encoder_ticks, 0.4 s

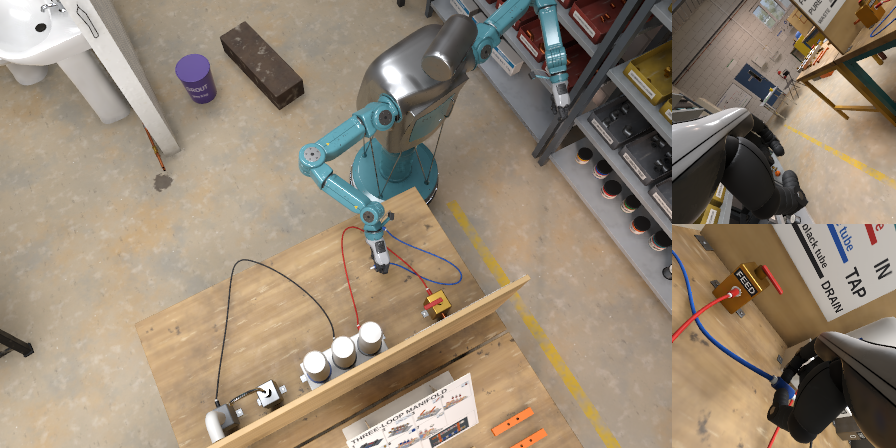R joints 56 97 -47 110 53 -56 42, 495 -564 119, 6 -27 -96, 95 -27 13, 1, tips 17 35 106, 19 57 109, 6 45 62. L joints 38 110 -30 132 79 -19 17, 478 340 179, 36 -5 -93, -81 47 -34, 14, tips 18 -27 106, 17 -67 108, 6 -43 74. Torso joints 202. Base. Camera 882 -971 1897, -32 21 -93, 61 79 -3
2685,3148,1508,3300,2656,1415,2523,1,17,35,106,19,57,109,6,45,62,2484,3304,1704,3554,2950,1828,2240,14,18,-27,106,17,-67,108,6,-43,74,202,0,0,2048

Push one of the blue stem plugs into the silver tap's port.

2684,3150,1506,3298,2659,1420,2522,0,19,49,98,22,42,98,6,45,62,2485,3304,1705,3557,2944,1825,2247,14,17,-26,106,17,-67,108,6,-43,73,202,-7,-56,2048
